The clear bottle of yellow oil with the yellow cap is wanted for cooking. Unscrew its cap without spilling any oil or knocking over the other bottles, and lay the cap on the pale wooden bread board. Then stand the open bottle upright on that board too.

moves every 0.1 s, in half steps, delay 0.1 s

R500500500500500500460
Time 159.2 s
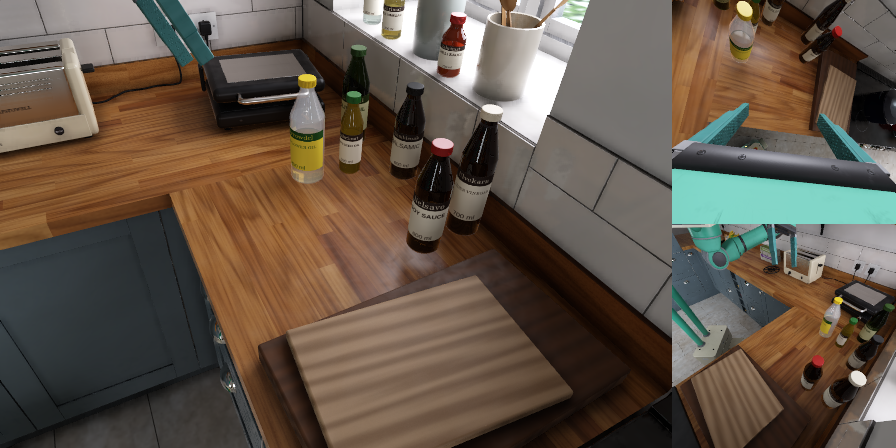C541 R446582443550586491546464419128e327569465

R506502507506510501460
R517508519515524503460
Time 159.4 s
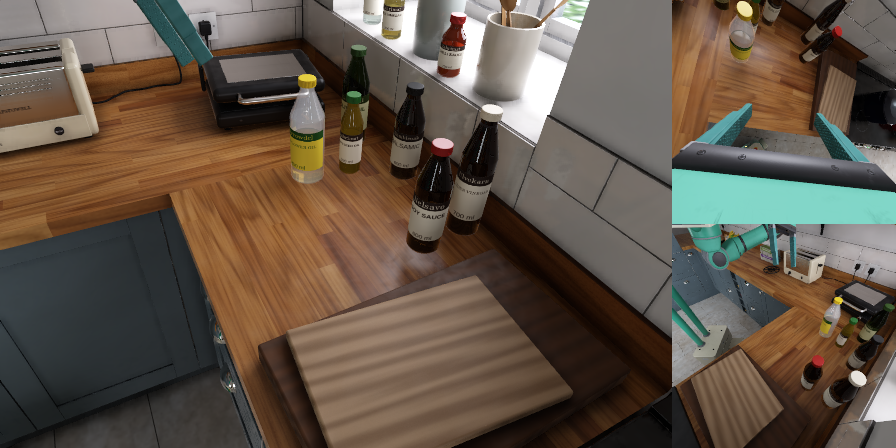C541 R446582443550586491545465418101e327569465

R528514530524540505482
R534518541530554507500
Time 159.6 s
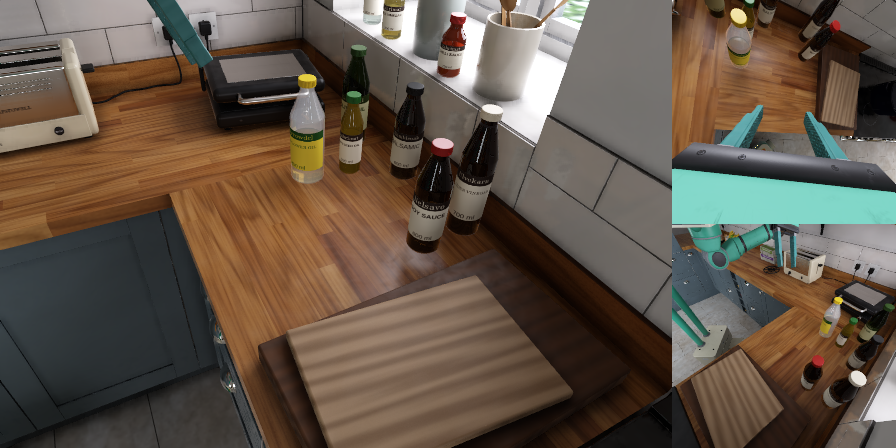C541 R448583445548587491536471411070e330569466

R540518548533562509500
R543520550533566509500
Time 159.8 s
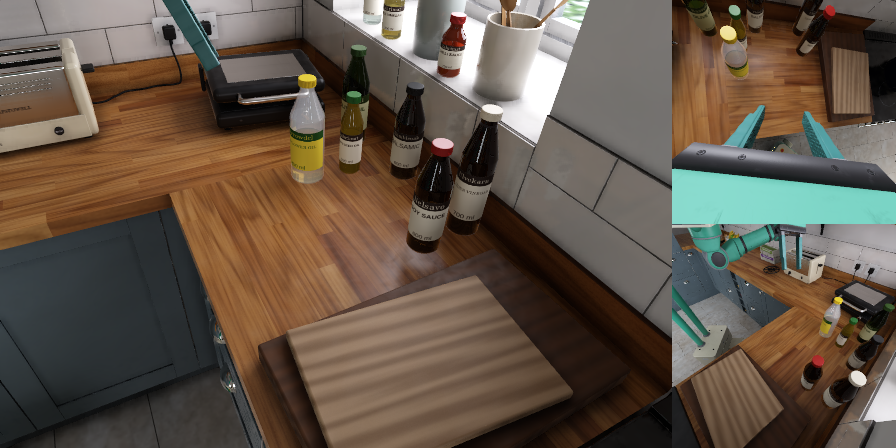C541 R452585450543590491516483403070e336570467

R541520550532568507500
R541520550532568507500
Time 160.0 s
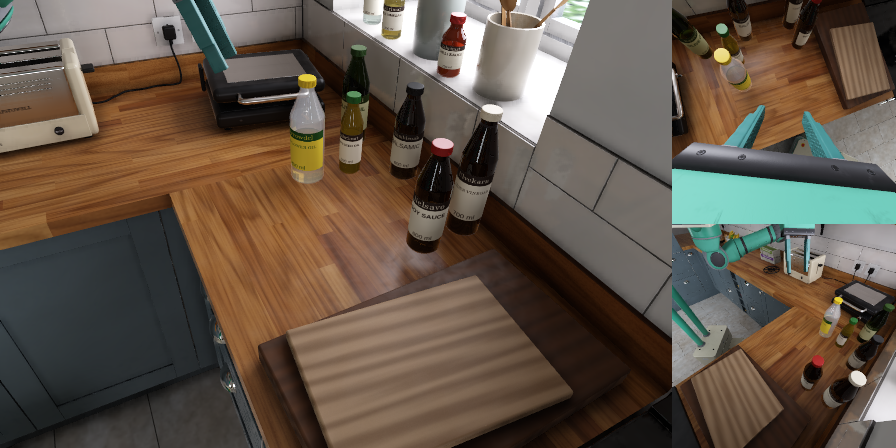C541 R456587455538592492492495401070e344570469

R543520550530568507500e555480499
R543520550527570510500e552470496
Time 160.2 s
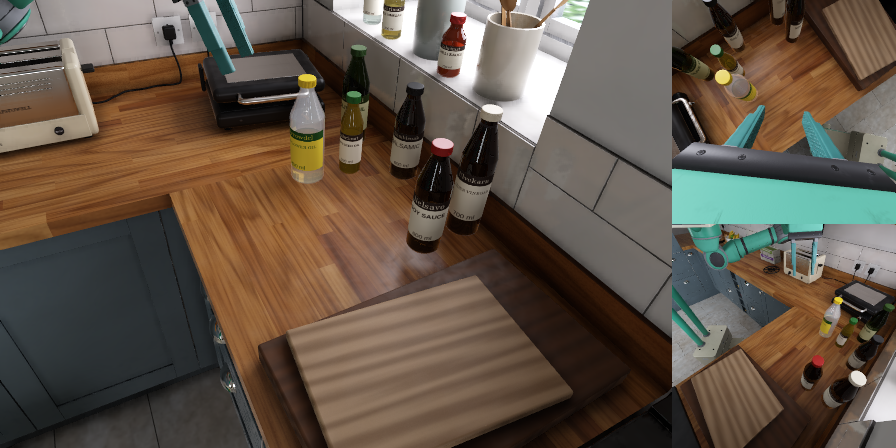C541 R461589461534594493467505406070e351571470

R541518550527570510500e559480496
R541520550525570509500e554470493
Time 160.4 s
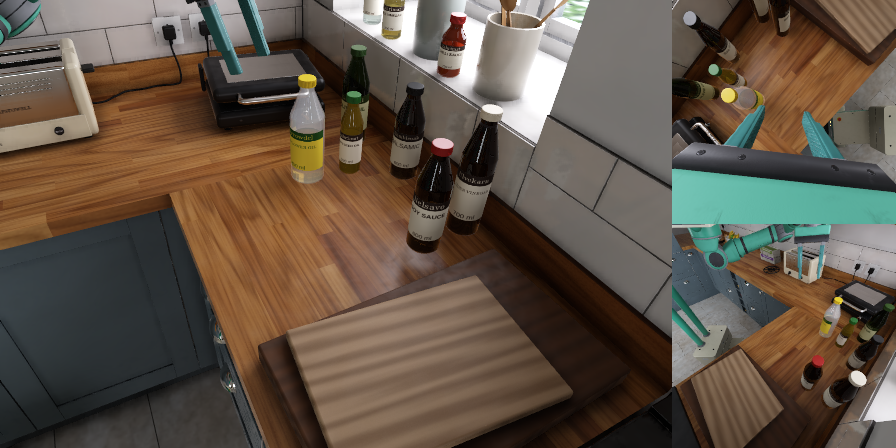C541 R465591466528596494443511419070e357568469

R541520550523572509500e555470491
R541518550521572509500
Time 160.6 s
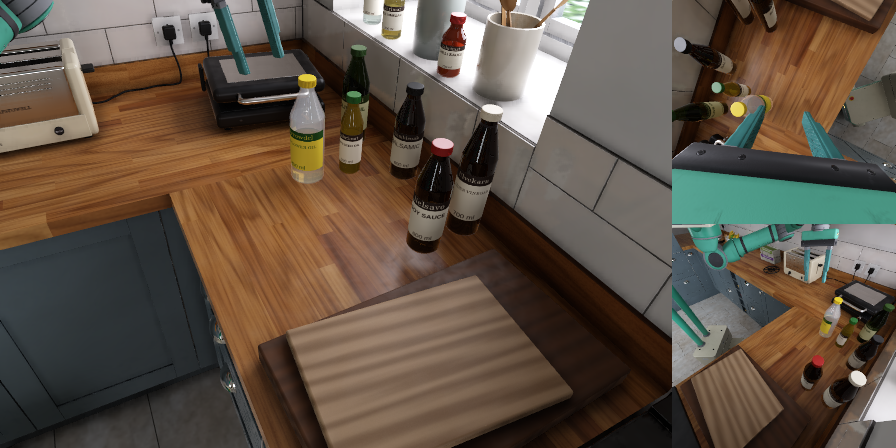C541 R469594471524597495424515437070e363565469

R543520550519572510500
R540518548517572510500e572482483
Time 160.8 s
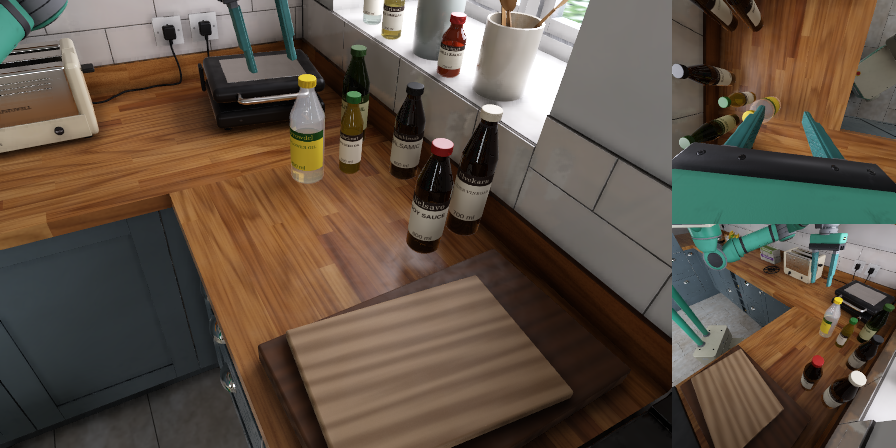C541 R474596477518598496409515461070e370564468

R543520550515574511500e573472479
R543518550513574511500
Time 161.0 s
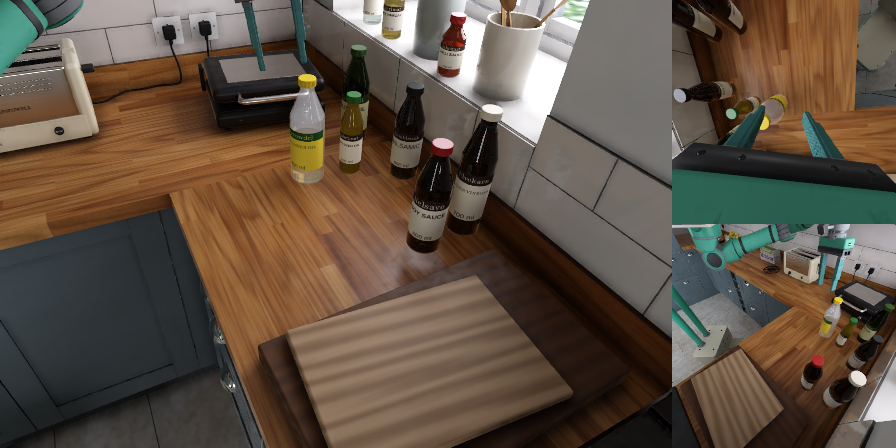C541 R478598482513599497402513488070e378562466

R541518550511572512500
R540516546509570512500
